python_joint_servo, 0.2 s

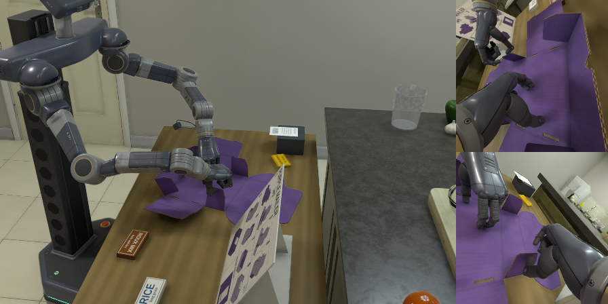R joints 21 59 -47 50 77 -63 -53, 662 -89 58, 12 19 -98, 51 83 22, 17, tips 17 25 106, 17 70 106, 6 44 73, -10 40 65, -22 39 59. L joints 33 67 -89 80 74 -50 -14, 542 41 17, 2 1 -100, -53 85 0, 72, tips 15 -4 124, 24 -91 126, 6 -90 125, -10 -40 66, -21 -39 59. Torso joints 492. Base. Camera 1212 -1365 1008, -33 80 -50, 92 38 0
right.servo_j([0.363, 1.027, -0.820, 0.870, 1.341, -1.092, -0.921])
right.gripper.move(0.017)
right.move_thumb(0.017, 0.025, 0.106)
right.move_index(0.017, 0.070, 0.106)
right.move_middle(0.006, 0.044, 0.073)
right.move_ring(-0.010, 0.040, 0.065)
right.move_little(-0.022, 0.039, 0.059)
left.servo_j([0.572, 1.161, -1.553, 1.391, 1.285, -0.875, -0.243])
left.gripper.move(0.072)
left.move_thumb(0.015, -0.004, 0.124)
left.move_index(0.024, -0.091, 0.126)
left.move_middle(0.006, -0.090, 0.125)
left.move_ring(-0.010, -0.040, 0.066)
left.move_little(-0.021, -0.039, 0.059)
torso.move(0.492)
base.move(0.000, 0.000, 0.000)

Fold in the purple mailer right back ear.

right.servo_j([0.333, 0.975, -0.796, 0.865, 1.359, -1.020, -0.969])
right.gripper.move(0.000)
right.move_thumb(0.018, 0.044, 0.099)
right.move_index(0.020, 0.053, 0.099)
right.move_middle(0.006, 0.044, 0.071)
right.move_ring(-0.010, 0.040, 0.062)
right.move_little(-0.021, 0.040, 0.056)
left.servo_j([0.550, 1.157, -1.569, 1.361, 1.284, -0.890, -0.247])
left.gripper.move(0.073)
left.move_thumb(0.016, -0.005, 0.124)
left.move_index(0.025, -0.089, 0.126)
left.move_middle(0.006, -0.097, 0.126)
torso.move(0.491)
